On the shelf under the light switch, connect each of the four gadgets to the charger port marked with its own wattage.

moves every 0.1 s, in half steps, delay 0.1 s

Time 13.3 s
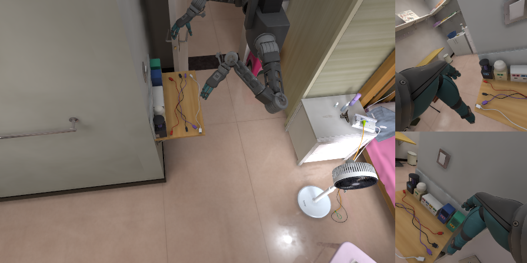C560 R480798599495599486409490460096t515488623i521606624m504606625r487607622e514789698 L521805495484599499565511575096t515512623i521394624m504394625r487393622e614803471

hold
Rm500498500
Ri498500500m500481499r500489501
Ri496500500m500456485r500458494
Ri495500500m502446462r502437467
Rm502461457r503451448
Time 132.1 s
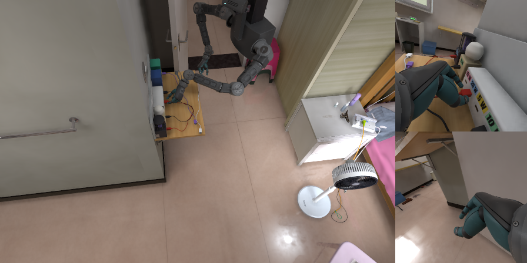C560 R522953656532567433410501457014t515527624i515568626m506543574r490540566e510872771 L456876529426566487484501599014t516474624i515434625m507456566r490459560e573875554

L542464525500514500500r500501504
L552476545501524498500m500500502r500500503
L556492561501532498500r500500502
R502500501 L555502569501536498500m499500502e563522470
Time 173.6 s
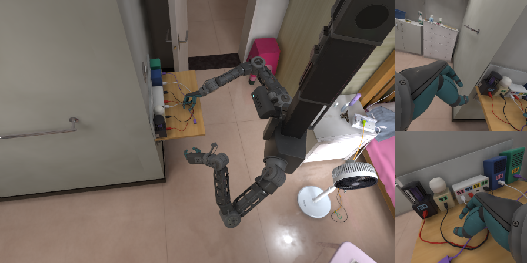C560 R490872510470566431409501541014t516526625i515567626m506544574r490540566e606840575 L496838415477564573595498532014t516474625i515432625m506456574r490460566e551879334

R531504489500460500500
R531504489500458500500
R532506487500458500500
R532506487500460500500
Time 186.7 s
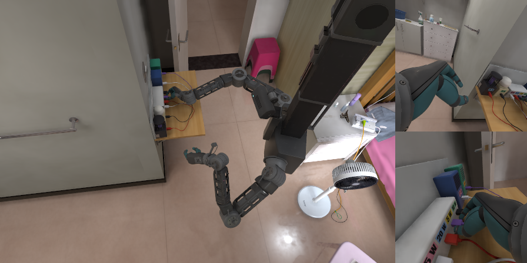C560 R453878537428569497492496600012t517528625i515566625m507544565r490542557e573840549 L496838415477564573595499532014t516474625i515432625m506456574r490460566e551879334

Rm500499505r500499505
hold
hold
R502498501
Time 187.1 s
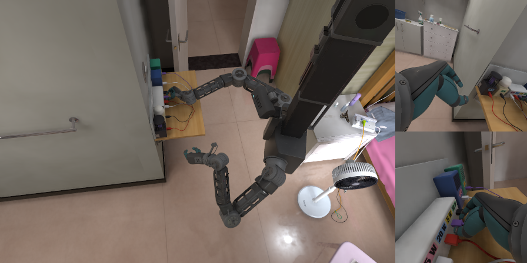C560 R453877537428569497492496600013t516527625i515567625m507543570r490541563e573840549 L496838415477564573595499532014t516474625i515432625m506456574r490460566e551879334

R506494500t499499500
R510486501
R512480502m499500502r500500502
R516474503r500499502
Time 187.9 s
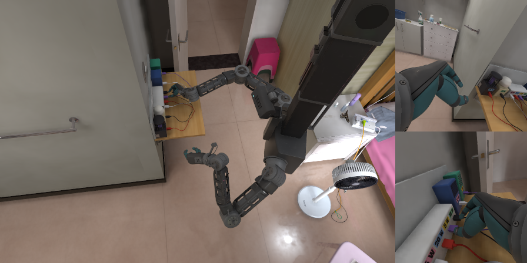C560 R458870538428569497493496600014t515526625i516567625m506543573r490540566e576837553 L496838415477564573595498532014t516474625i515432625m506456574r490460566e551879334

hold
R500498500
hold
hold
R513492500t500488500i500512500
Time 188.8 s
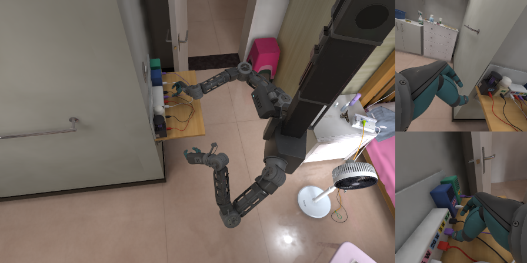C560 R466864539428569497493496600031t515515625i515578625m506544575r490541566e580834557 L496838415477564573595498532014t516474625i515432625m506456574r490460566e551879334

R573448510
R571448509
R565452509e549480531
R550462508
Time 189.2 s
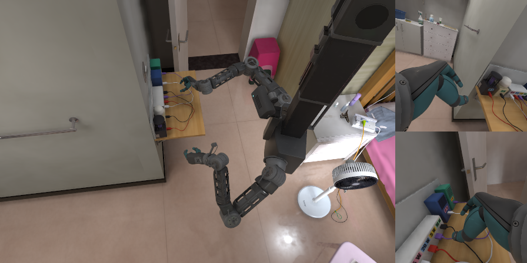C560 R480853541427569497492496600032t515514625i515580625m506544575r490541566e590831565 L496838415477564573595498531014t516474625i515432625m506456574r490460566e551879334

R536474506
R518486502
hold
hold
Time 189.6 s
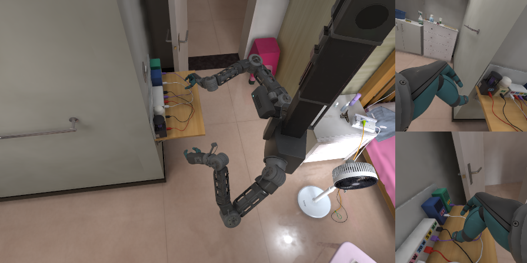C560 R487848542428569497492496600032t515514625i515580625m506544575r490541566e596828569 L496838415477564573595498532014t516474625i515432625m506456574r490460566e551879334

hold
hold
hold
hold
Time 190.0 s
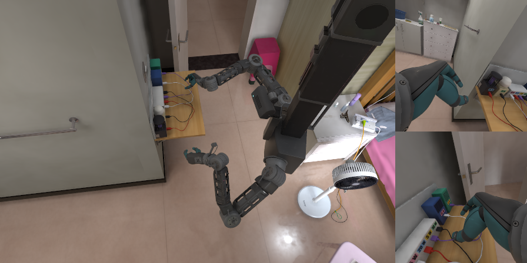C560 R487848542428569497492496600032t515514625i515580625m506544575r490541566e596828569 L496838415477564573595498532014t516474625i515432625m506456574r490460566e551879334

hold
hold
hold
hold
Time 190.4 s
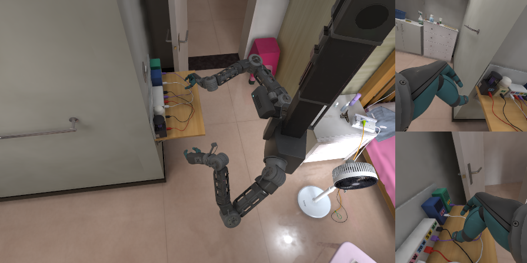C560 R487848542428569497492496600032t515514625i515580625m506544575r490541566e596828569 L496838415477564573595499532014t516474625i515432625m506456574r490460566e551879334

done
